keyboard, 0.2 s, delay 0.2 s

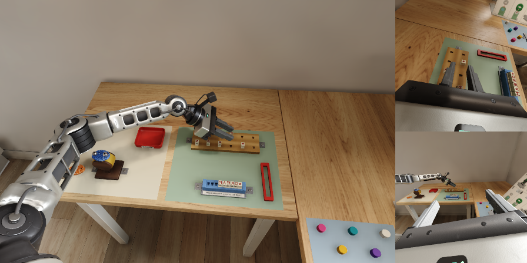R 145 426 -143, 5 7 100, 98 -18 -3, 110. L 88 641 502, 82 57 -9, -10 -1 -99, 28. Camera 715, -2 78 62, 100 3 0

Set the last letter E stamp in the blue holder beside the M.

L> d1 f16 w4
